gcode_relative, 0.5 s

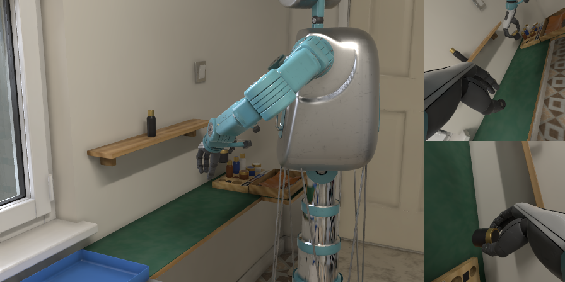R 394 -266 200, 15 -34 -93, 92 40 0, 37, tips 15 20 125, 21 71 125, 4 73 126. L 344 199 243, 15 -21 -97, -56 79 -26, 26, tips 15 -27 124, 21 -67 125, 4 -68 125. Base. Camera -33 1699 678, 23 -95 -21, -97 -23 -1

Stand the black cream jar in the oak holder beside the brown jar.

T1 G91 G1 X-11.4 Y-61.6 Z-38.0 A0.0 B0.3 C-15.0 S22.1
T2 G91 G1 X0.0 Y0.0 Z0.0 A0.0 B0.0 C0.0 S26.3
